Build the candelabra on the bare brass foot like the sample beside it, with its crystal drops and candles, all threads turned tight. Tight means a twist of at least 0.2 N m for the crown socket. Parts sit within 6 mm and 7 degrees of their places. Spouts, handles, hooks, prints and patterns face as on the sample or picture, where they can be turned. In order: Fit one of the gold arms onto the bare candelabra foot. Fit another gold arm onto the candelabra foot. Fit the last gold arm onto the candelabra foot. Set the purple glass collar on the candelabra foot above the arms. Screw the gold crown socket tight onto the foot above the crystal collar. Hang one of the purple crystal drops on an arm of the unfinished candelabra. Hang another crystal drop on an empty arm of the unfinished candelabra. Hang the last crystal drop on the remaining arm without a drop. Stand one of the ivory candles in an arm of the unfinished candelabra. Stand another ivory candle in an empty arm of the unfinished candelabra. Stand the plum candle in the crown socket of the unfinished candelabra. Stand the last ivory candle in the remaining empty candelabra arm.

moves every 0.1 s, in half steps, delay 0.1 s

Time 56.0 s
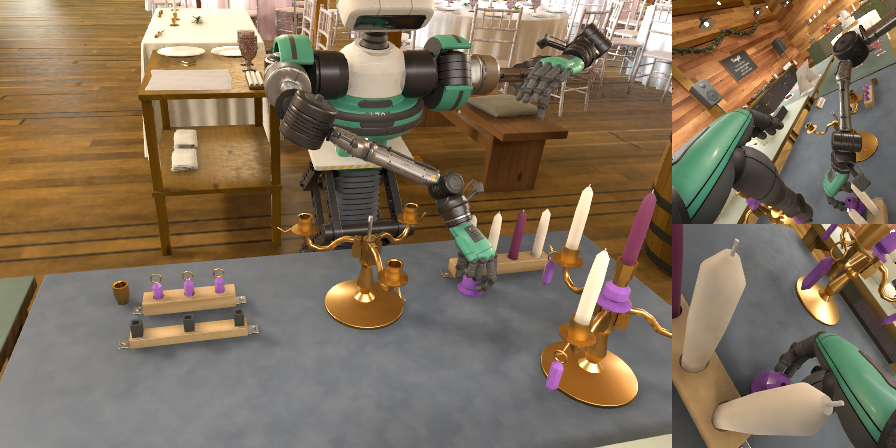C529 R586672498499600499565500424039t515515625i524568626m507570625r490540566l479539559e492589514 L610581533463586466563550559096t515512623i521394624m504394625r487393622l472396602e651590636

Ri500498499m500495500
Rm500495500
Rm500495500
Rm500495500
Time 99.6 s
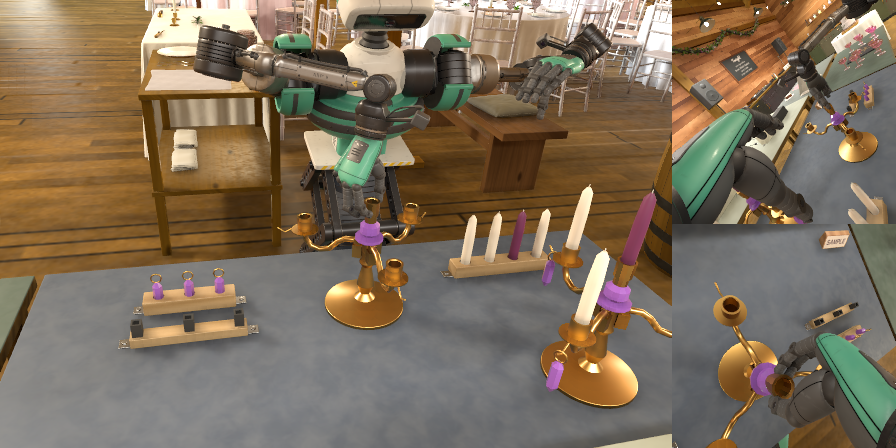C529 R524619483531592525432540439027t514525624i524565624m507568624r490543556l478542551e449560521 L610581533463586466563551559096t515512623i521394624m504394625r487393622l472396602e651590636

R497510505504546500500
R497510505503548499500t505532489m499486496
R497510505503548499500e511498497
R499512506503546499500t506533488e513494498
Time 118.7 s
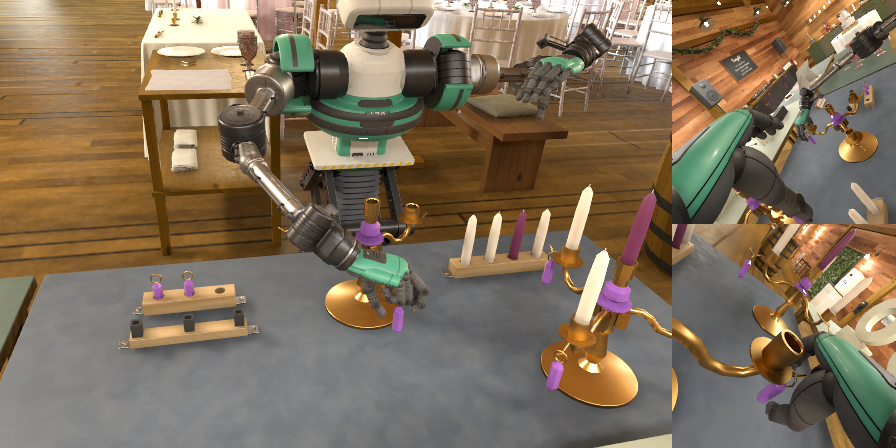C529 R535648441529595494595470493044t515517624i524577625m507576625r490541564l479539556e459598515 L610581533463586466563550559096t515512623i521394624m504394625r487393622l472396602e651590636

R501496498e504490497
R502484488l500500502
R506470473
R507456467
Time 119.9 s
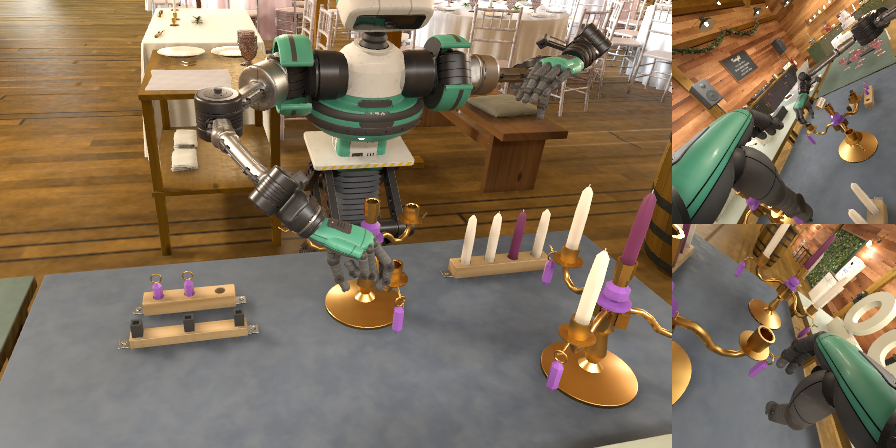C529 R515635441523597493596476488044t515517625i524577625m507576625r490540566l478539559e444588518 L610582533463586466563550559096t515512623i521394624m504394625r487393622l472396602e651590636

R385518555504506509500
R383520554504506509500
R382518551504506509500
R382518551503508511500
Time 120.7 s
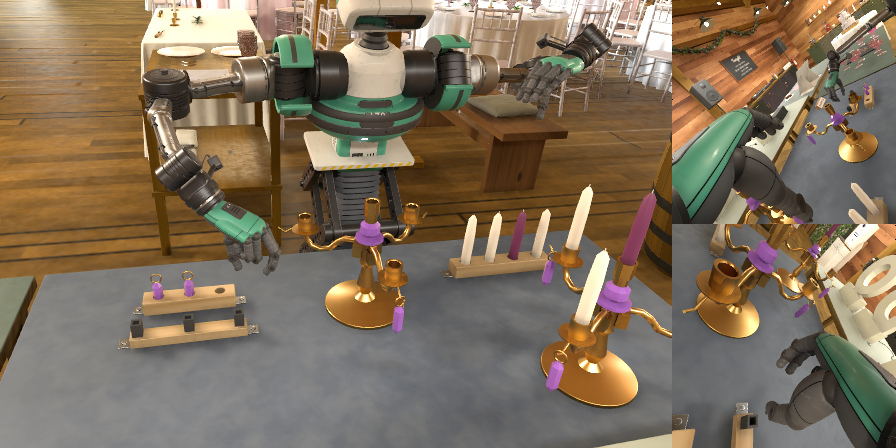C529 R465643464509600496597491477044t515517625i524577625m507576625r490540566l478539559e412587547 L610581533463586466563551559096t515512623i521394624m504394625r487393622l472396602e651590636

R388518549504508509500
R398516544504506509500
R414516539505504507500
R445522524504504505500
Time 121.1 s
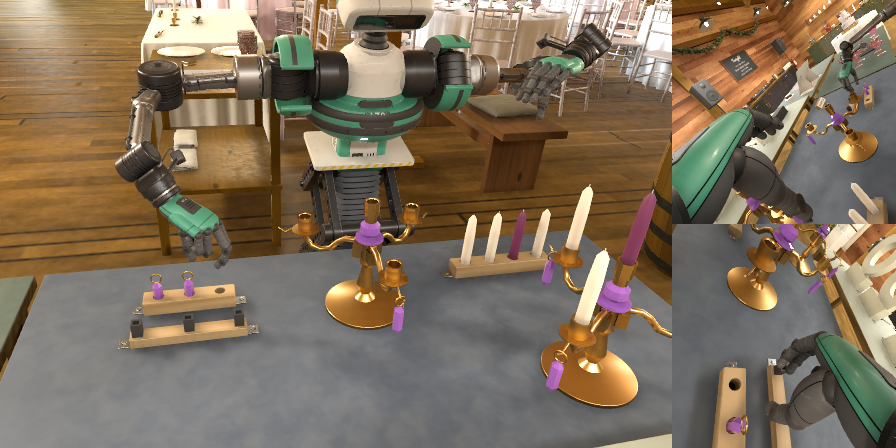C529 R441647474502600498596498472044t515517625i524577625m507576625r490540566l478539559e406586560 L610581533463586466563551559096t515512623i521394624m504394625r487393622l472396602e651590636

R474530510
R492522502
R499508502499500502500
R500500500
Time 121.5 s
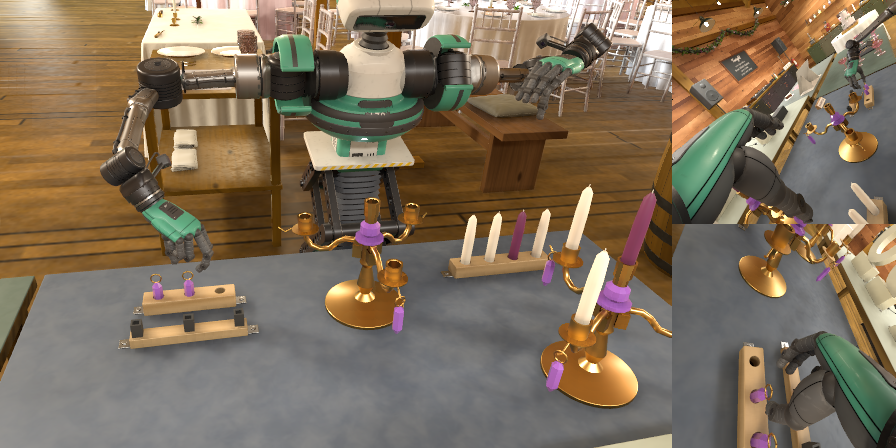C529 R433652478500600500595500470044t515517625i524577625m507576625r490540566l478539559e405586563 L610581533463586466563550559096t515512623i521394624m504394625r487393622l472396602e651590636

R500498500
R500500500t500503500i500497500m500498500
R501514498t500506500i500495500m500495500
R502530497500502500500i500495500
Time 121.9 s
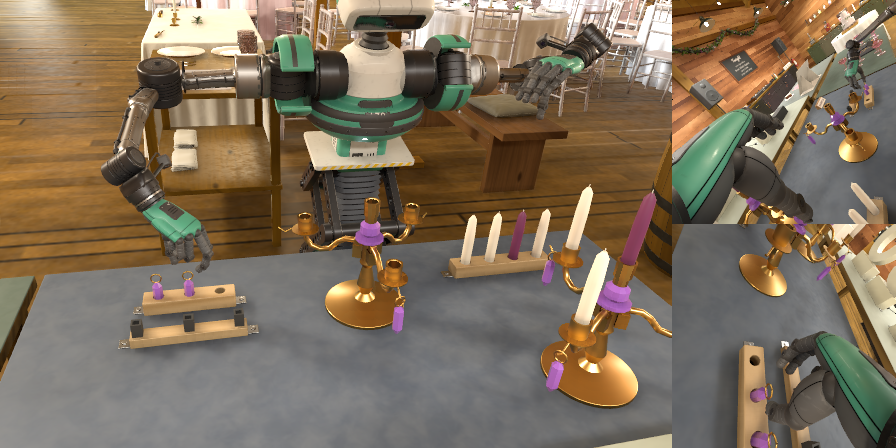C529 R433652478499600499595500470043t515518625i524576625m507576625r490540566l478539559e405586563 L610581533463586466563551559096t515512623i521394624m504394625r487393622l472396602e651590636

R501544498t500505500i500495500m500495500
R500550500t500505500i500495500m500495500
R500546500499500502500t500505500i500494500m500495500
R500536500t500505500i500494500m500495500
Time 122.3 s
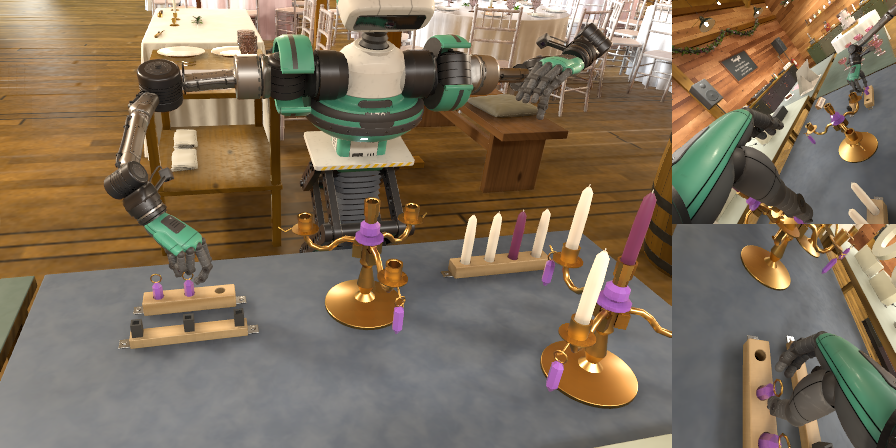C529 R433660477499600499595501469030t515524625i524569626m506569625r490540566l478539559e405587561 L610581533463586466563550559096t515512623i521394624m504394625r487393622l472396602e651590636

R500520500t500505500i500494500m500495500
Rt500505500i500494500m500495500
Rt500505500i500494500m500495500
Rt500505500i500494500m500495500
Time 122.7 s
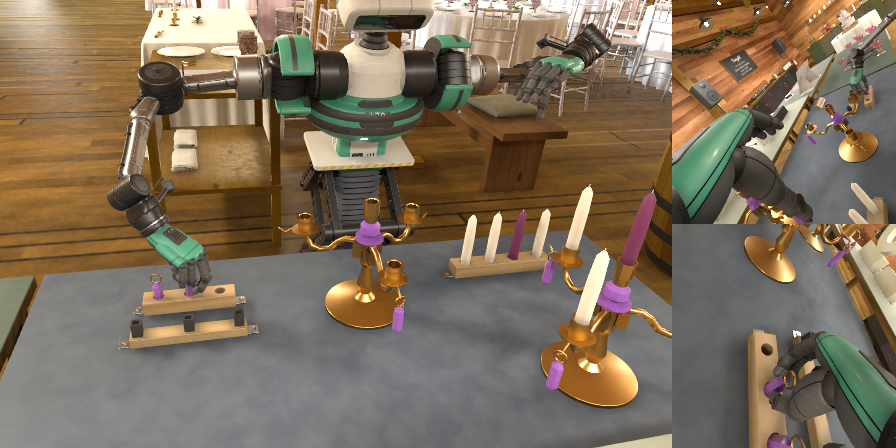C529 R433666477498600499595501469017t515530625i524562626m506563625r490540566l478539559e406588560 L610581533463586466563550559096t515512623i521394624m504394625r487393622l472396602e651590636

Rt500501499i499499499m500495500
Ri499500499m500495500
Rm500495500
Rt501507498i500496499m500500499
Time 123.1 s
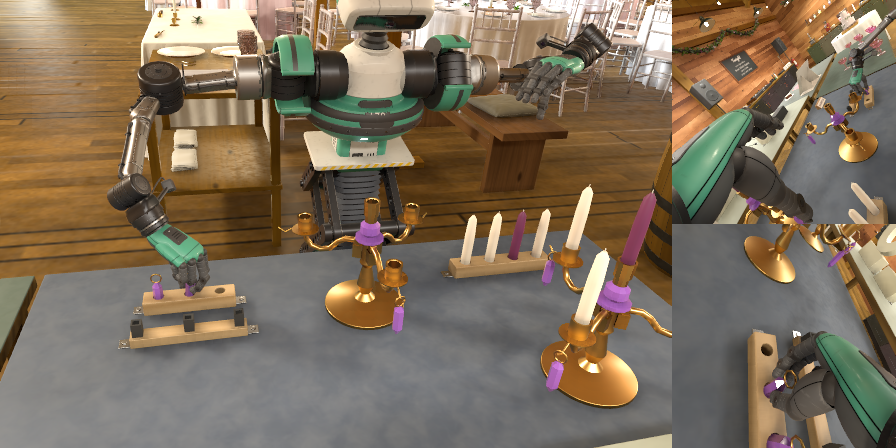C529 R433665477498600499595501469013t514531625i524560625m506557625r490540566l478539559e406588560 L610581533463586466563550559096t515512623i521394624m504394625r487393622l472396602e651590636

Rt501513497i499493499m500498498r500501498l501500498
Rt501513497r500500497
R500496500i499493498m499496498l501501497
R500478500r500500497
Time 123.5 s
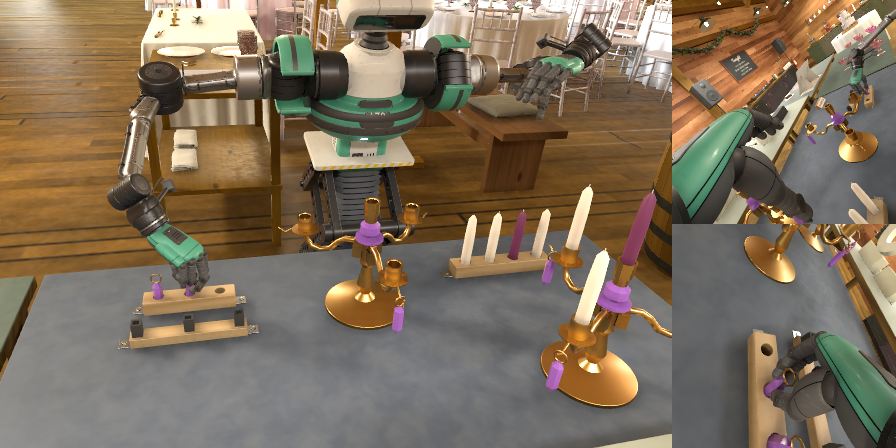C529 R433665477498600499595501469010t514533624i524560626m507557625r490540564l479539558e406588560 L610581533463586466563550559096t515512623i521394624m504394625r487393622l472396602e651590636

R500458500r500500497l501500498
R501442503m500497499r500500497l500500498
R504432509500496500500t503511497i498492497r500500497l500500498
R516428532500486500500t503512497l500500498
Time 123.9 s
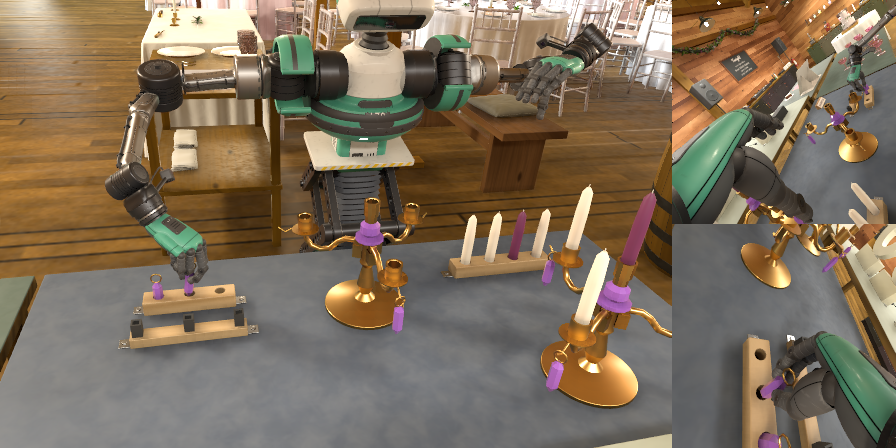C529 R433658477499600499595501469009t514534624i525559626m506556624r491540561l479540555e405587562 L610581533463586466563550559096t515512623i521394624m504394625r487393622l472396602e651590636

R530430561500476500500r500501497l500501498
R544436589500464500500t503513496l500501498
R553442605501456498500t503514496i498491497m500496498r499501498
R558448613503454499500i498490497r499501499l500501499
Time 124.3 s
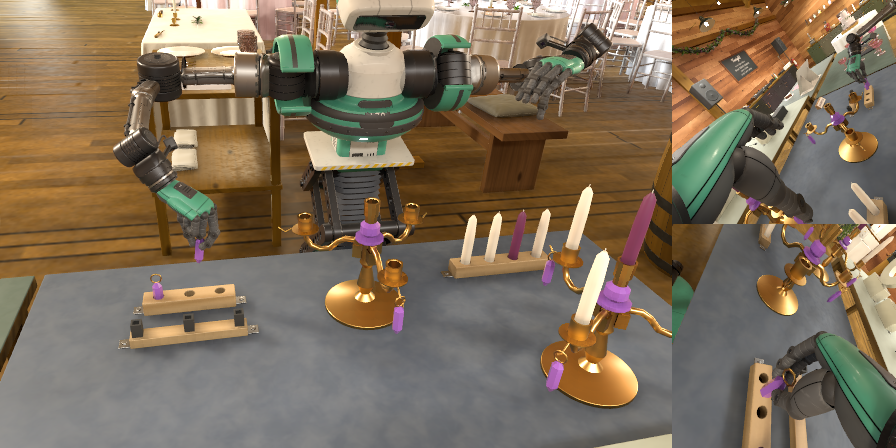C529 R439643489498600498599501485009t514534624i524559626m506556625r491541557l479541552e402584571 L610581533463586466563550559096t515512623i521394624m504394625r487393622l472396602e651590636

R561450612503452499500l500501499
R571456606503448499500r500502499e497504535
R585464598503442499500e499504511
R601476582503436499500e500504470
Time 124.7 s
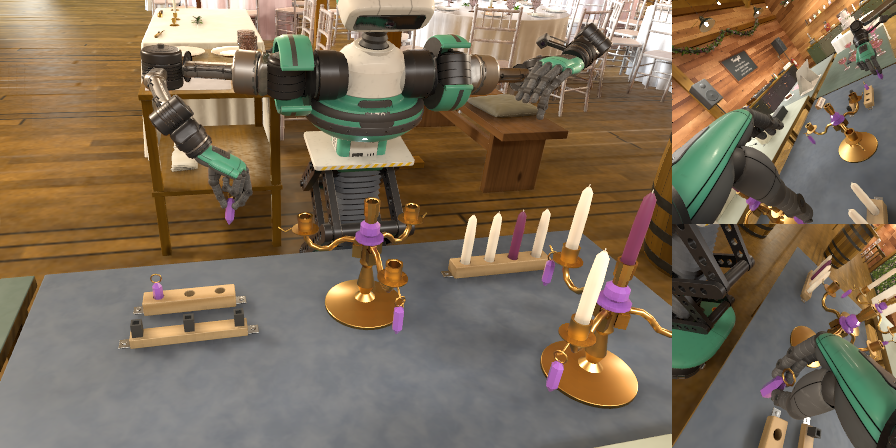C529 R452633512499600498598502520009t514534624i525559626m506556625r490542556l478542551e401582582 L610581533463586466563550559096t515512623i521394624m504394625r487393622l472396602e651590636

R614488566504432497500e506510428
R624492553504432497500
R626498550503432499500t504514495i497490496
R625500547503432499500
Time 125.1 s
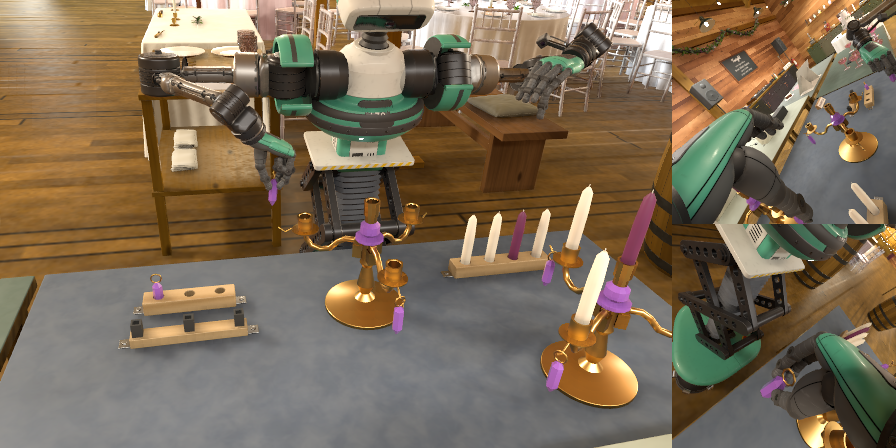C529 R476629526500600498578501563009t514534624i525559626m506556625r490543556l478542551e403584569 L610581533463586466563550559096t515512623i521394624m504394625r487393622l472396602e651590636

R626500545501432498500
R627500544501432498500
R627502539501432498500e632512354
R631506520501434498500e656508369
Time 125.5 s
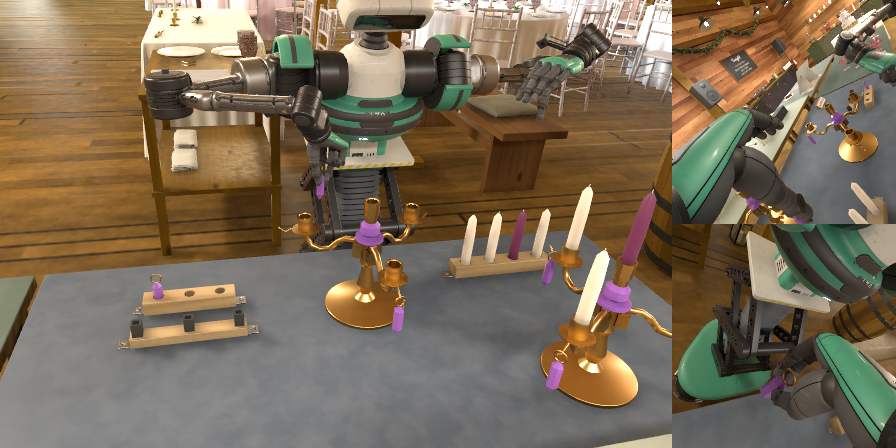C529 R502630536500600499538501592009t514534624i524559626m506556624r490543556l478542551e419587538 L610581533463586466563550559096t515512623i521394624m504394625r487393622l472396602e651590636

R631514500501438498500e673510395
R630522476501442498500e674512426
R625526460501448498500e669510452
R624530450498450499500e665508475
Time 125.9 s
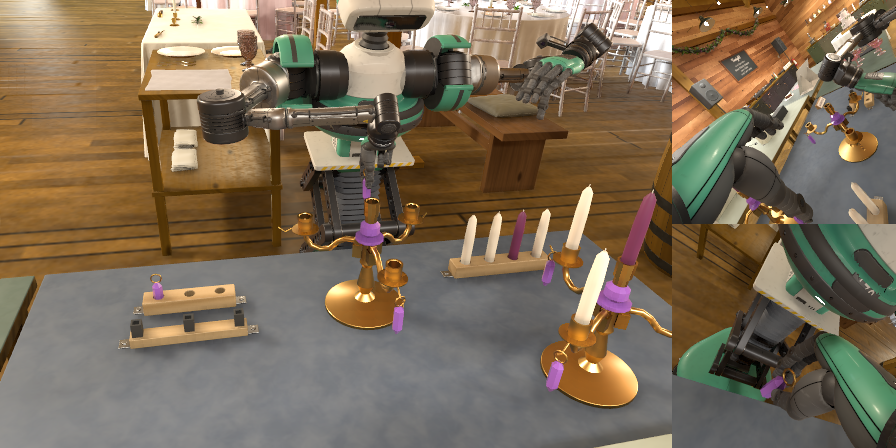C529 R530632536500600500493500600009t514534624i523559626m506556624r490543556l478542551e454589515 L610581533463586466563550559096t515512623i521394624m504394625r487393622l472396602e651590636

R620532446498452499500e659506495
R610530451498458499500e644490512
R591530459498464499500e621482522
R557532472497478496500e577492518
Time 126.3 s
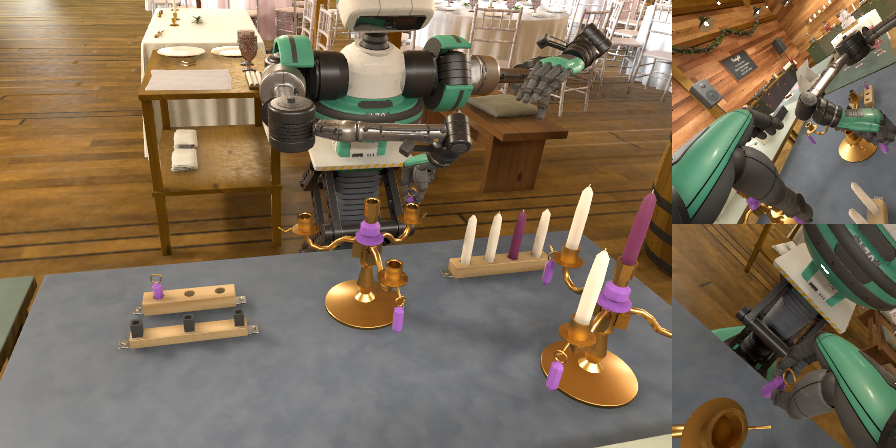C529 R555639526499600501459499591009t514534624i523559626m506556624r490543556l478542551e488590513 L610582533463586466563550559096t515512623i521394624m504394625r487393622l472396602e651590636

R522538485497490496500e532508509
R502526492
hold
R498500499t504514496i498488496m500497499
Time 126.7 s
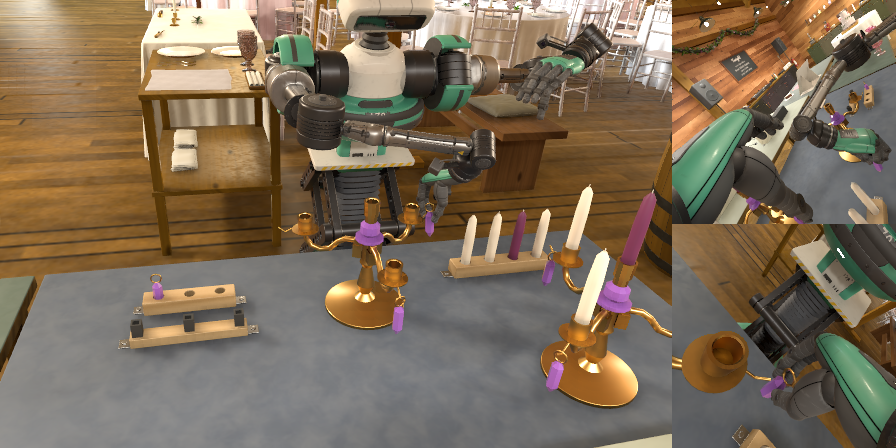C529 R563645523500600500450501586009t514534624i523559626m506556624r490543556l478542551e498590516 L610582533463586466563550559096t515512623i521394624m504394625r487393622l472396602e651590636

hold
hold
R499500497503504504500
R500500496504510505500
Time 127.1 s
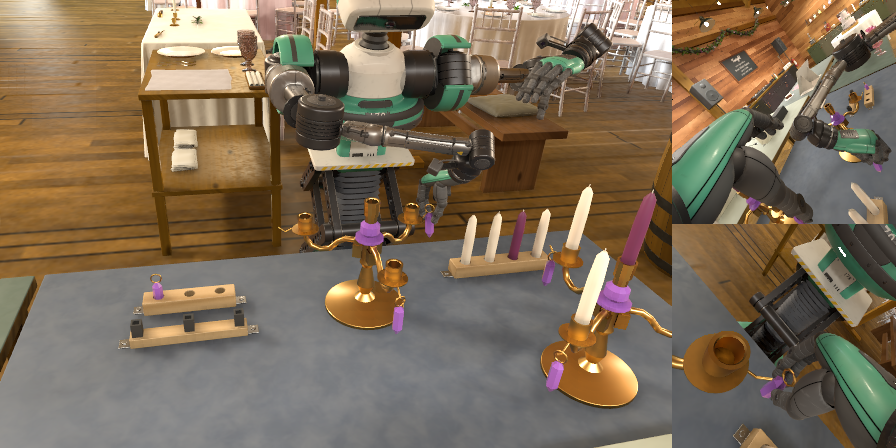C529 R563646523501600499450501586009t514534624i524559626m506556625r490543556l478542551e498590516 L610581533463586466563551559096t515512623i521394624m504394625r487393622l472396602e651590636

R499502493507514508500
R499502493509518509500
R500502491509520509500
R499502490507518508500
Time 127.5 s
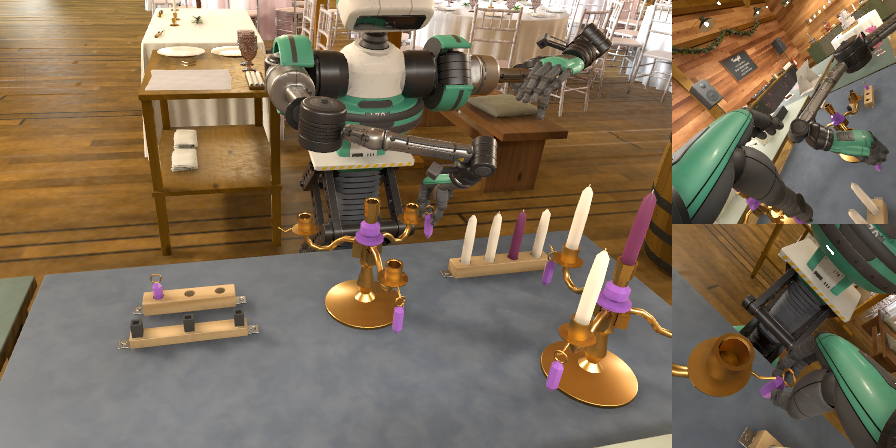C529 R562646522495600504458494591009t514534624i524559626m506556625r490543556l478542551e499592516 L610581533463586466563551559096t515512623i521394624m504394625r487393622l472396602e651590636

R498502492505514507500
R500500496506512506500
R499500497
R497500498
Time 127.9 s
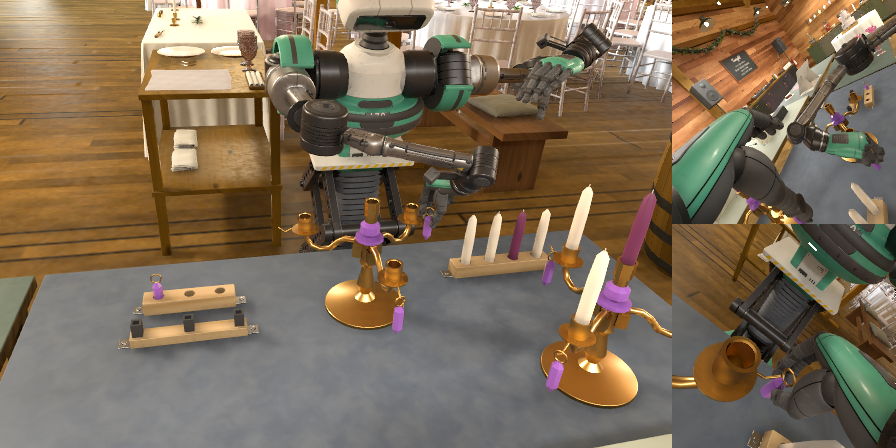C529 R562646520491599510470488594009t514534624i524559626m506556625r490543556l478542551e500593517 L610581533463586466563550559096t515512623i521394624m504394625r487393622l472396602e651590636

R497500498
R496500495
R493500492
R488502489
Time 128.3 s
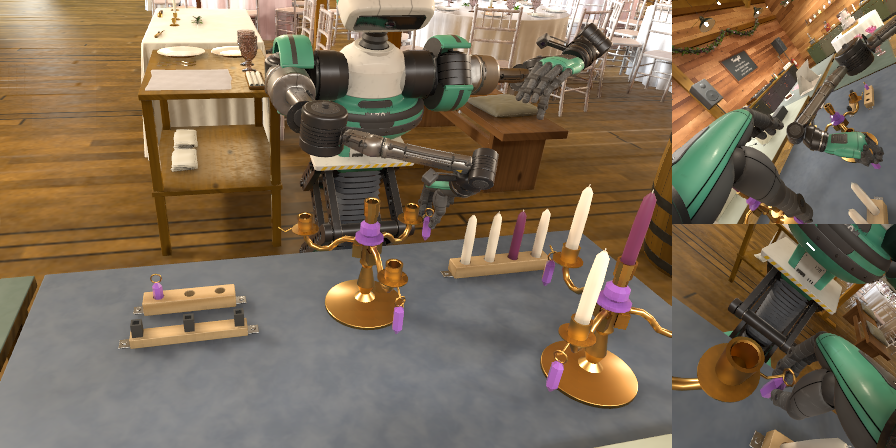C529 R561647520491599511470487595009t514534624i524559626m506556625r490543556l478542551e500594517 L610581533463586466563551559096t515512623i521394624m504394625r487393622l472396602e651590636

R484502487
R484502487
R487504486
R488506489
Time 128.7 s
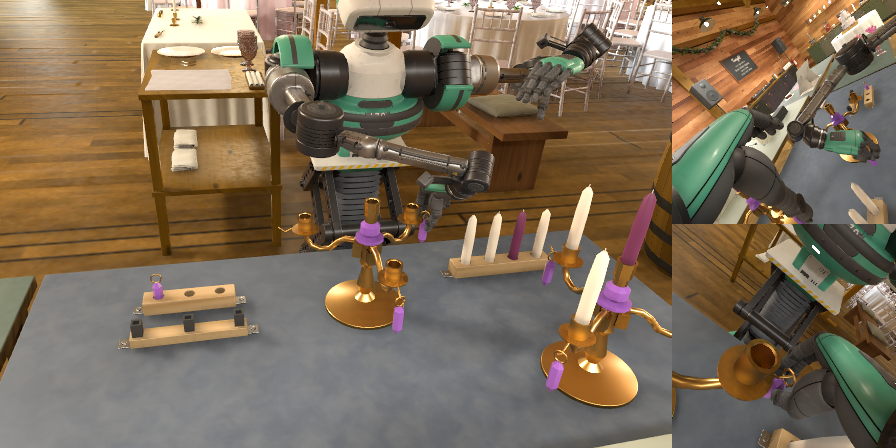C529 R559647517491599511470487595009t514534624i524559626m506556625r490543556l478542551e497594516 L610581533463586466563551559096t515512623i521394624m504394625r487393622l472396602e651590636

R491510491
R494512494t503514496m500498500e498498499
R497508498
hold
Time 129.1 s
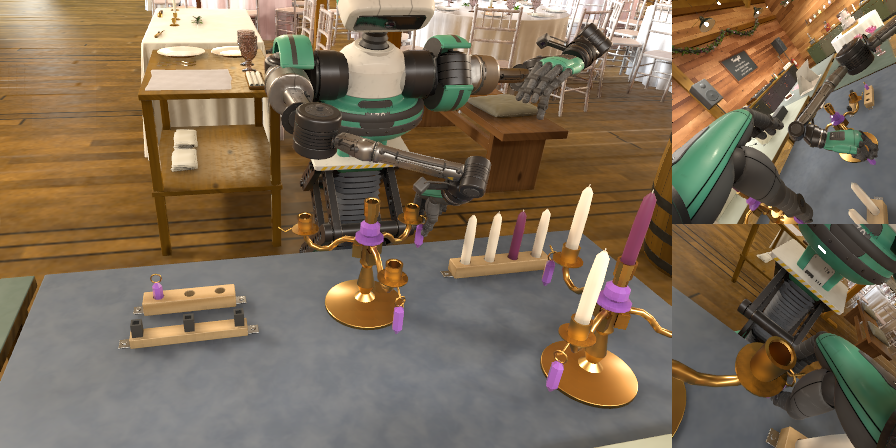C529 R557649515491599511470487595009t514534624i524559626m506556625r490543556l478542551e497594516 L610581533463586466563550559096t515512623i521394624m504394625r487393622l472396602e651590636

hold
Rt502507498i499494498m500499499
Rt500500499i500500501m500500499
R500500500t500499500i500501500m500501500
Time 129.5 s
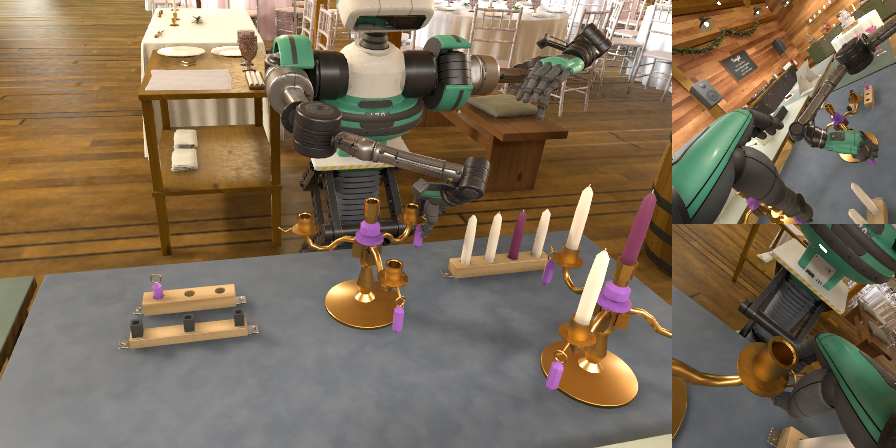C529 R557650515491599511470487595009t514533624i524559626m506556625r490543556l478542551e496594516 L610581533463586466563551559096t515512623i521394624m504394625r487393622l472396602e651590636

Rt500499500i500501499m500502500
Rt500498500i500502499m500503500
Rt500497500i500503500m500503500
Rt501492500i499508500m500510500r500499504l500499503
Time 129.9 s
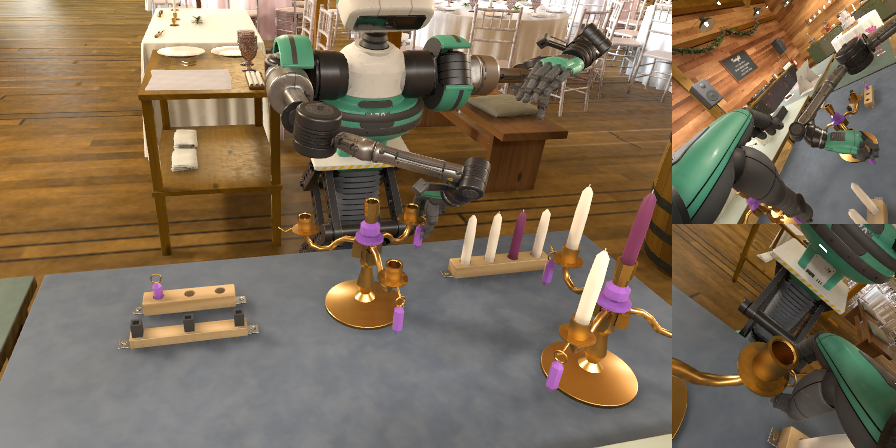C529 R557650515491599510470487595014t514531624i524562626m506559625r490543556l478542551e496594516 L610581533463586466563551559096t515512623i521394624m504394625r487393622l472396602e651590636

Rt501488500i500512500m500514500
Rt501488500i500512499m500515500r500498507l501498506
Rt500493500i500508500l500499503
Rr500501503l500500503
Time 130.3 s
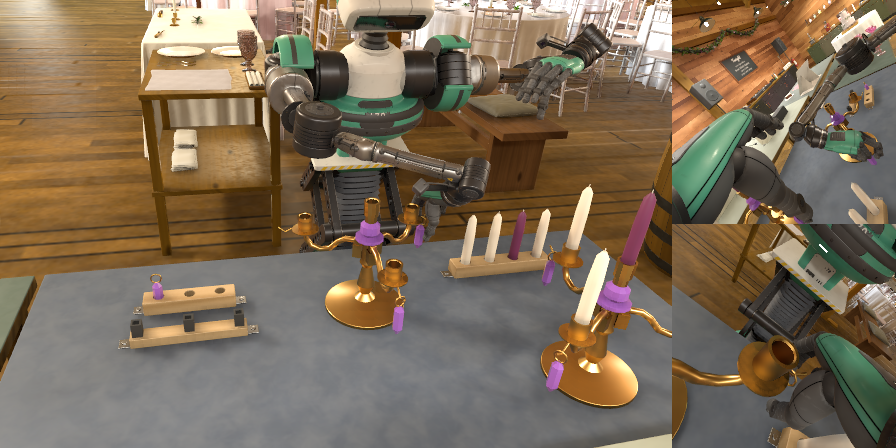C529 R557650515491599511470487595040t515519624i524574625m506574625r490541562l479540556e496594516 L610581533463586466563551559096t515512623i521394624m504394625r487393622l472396602e651590636

Ri500501500r500500502l500500502
Rr500500502
Rr500499502
Rl500500501
hold
R508500507
R523498520l501499501
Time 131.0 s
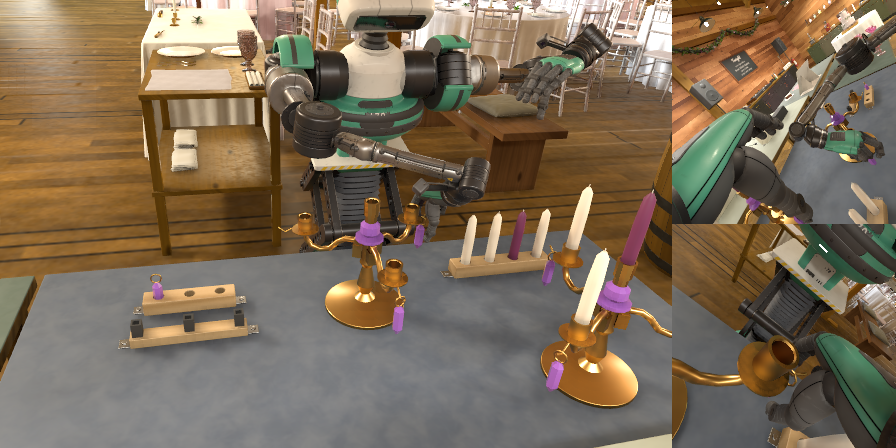C529 R557650515491599511470487595044t515517624i524576625m506577625r490541566l478540559e496594516 L610581533463586466563551559096t515512623i521394624m504394625r487393622l472396602e651590636

R535488531
R540472536
R524448527499508502500
R492422509499524502500e465464485
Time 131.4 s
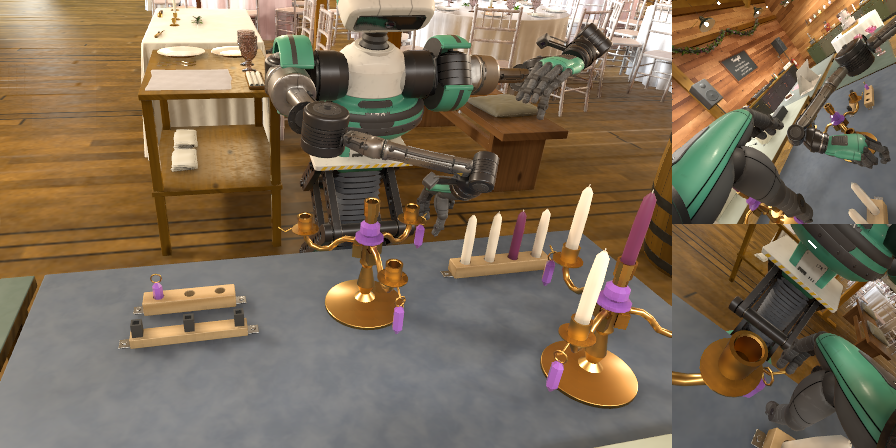C529 R563647520491599511470487595044t515517624i524576625m506577625r490540566l479539560e501594517 L610581533463586466563550559096t515512623i521394624m504394625r487393622l472396602e651590636

R460404494500540504500e423456473
R438394484502552505500e396454474
R428392478502558505500e383456480
R427386475501560507500e383454492
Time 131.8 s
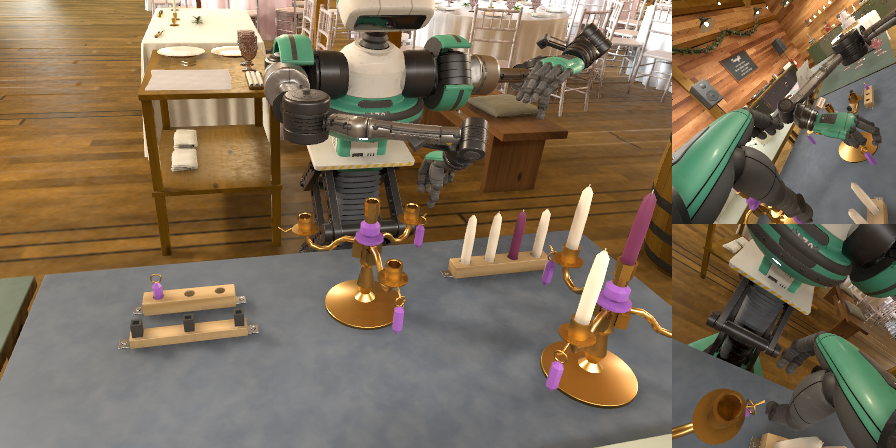C529 R557628520491599512496487599044t515517624i524576625m506577625r490540566l479539560e488586513 L610582533463586466563551559096t515512623i521394624m504394625r487393622l472396602e651590636

R426388477501558507500e388454504
R428388478501558507500e394454514
R426394477501560507500e395458524
R424404476503562506500e401466529
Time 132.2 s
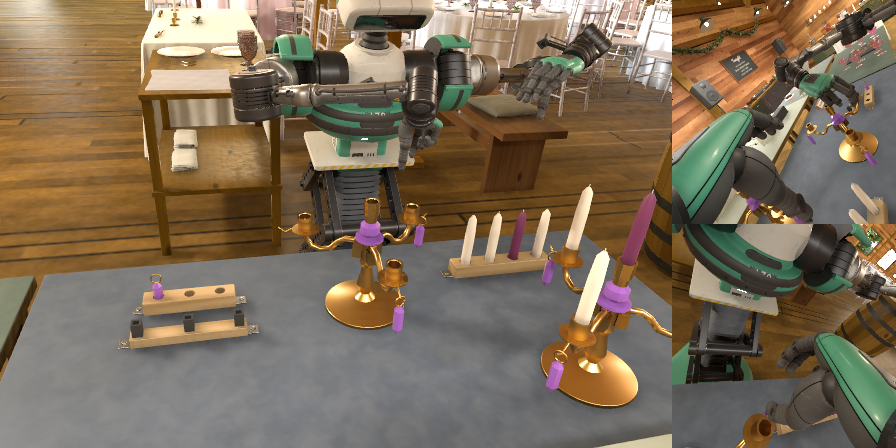C529 R542604515493599515538488592044t515517624i524576625m506577625r490540566l479539560e464575513 L610581533463586466563551559096t515512623i521394624m504394625r487393622l472396602e651590636

R421420474504564505500e402476537
R419444473506566506500e398486546
R417464472507566504500
R418482475508566502500
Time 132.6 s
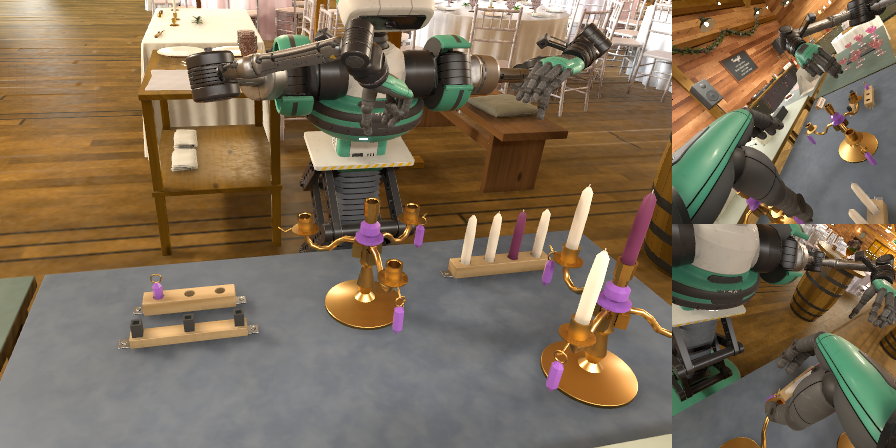C529 R525587510498598520576488564044t515517624i524576625m506577625r490540566l479539560e442570521 L610581533463586466563551559096t515512623i521394624m504394625r487393622l472396602e651590636

R418492475506566501500
R418498475507566499500
R417500472509564500500
R418500475509564500500
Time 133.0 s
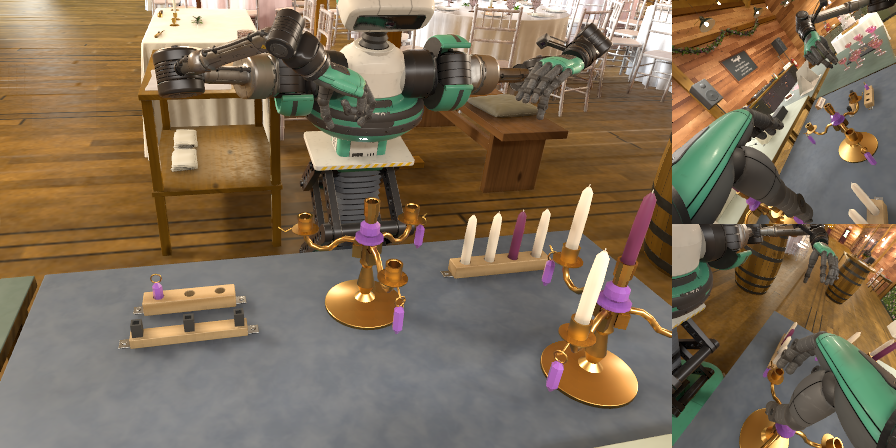C529 R508585504509597524597486519044t515517624i524576625m506577625r490540566l479539560e422573535 L610581533463586466563551559096t515512623i521394624m504394625r487393622l472396602e651590636

R418498475508566502500
R418498475508566502500
R418500475506566501500
R418500475506564501500
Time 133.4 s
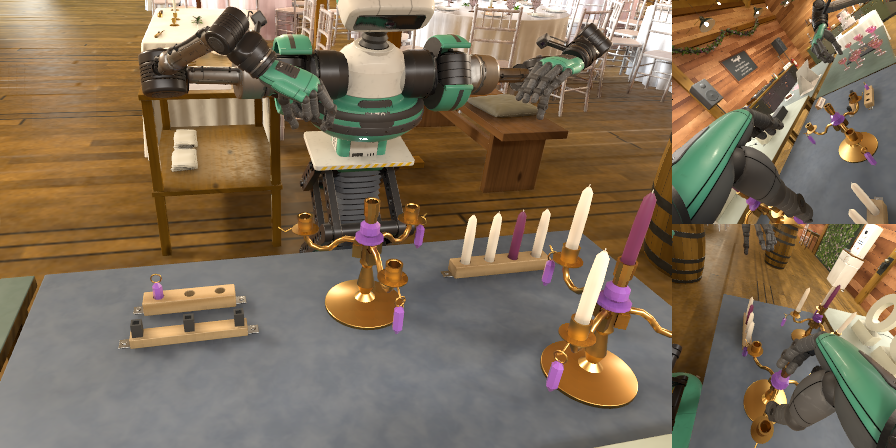C529 R490585499520595524595487471044t515517624i524576625m506577625r490540566l479539560e410578551 L610581533463586466563551559096t515512623i521394624m504394625r487393622l472396602e651590636

R419500477509564500500
R419500477509566500500
R420502476506566501500
R420504476506566501500e487520548
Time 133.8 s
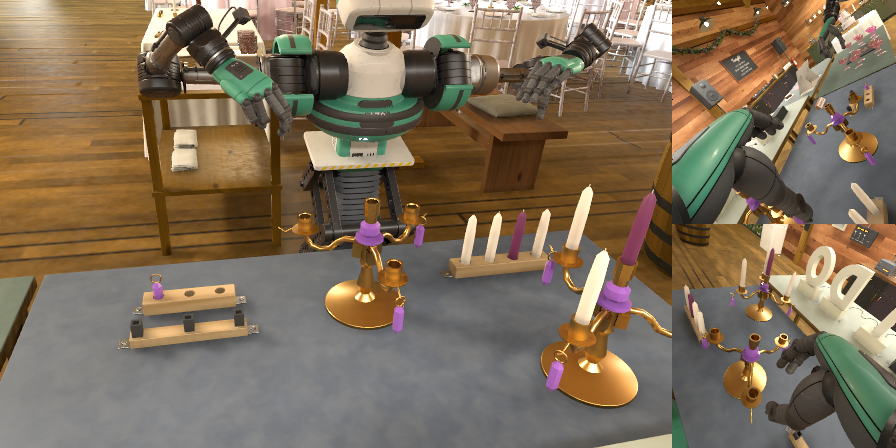C529 R473585494531594517570490429044t515517624i524576625m506577625r490540566l479539560e404582565 L610581533463586466563551559096t515512623i521394624m504394625r487393622l472396602e651590636

R419516477507566499500e489522544
R420530476507566499500e492524551
R421552477505564498500e493520558
R422582479504562497500e495524566
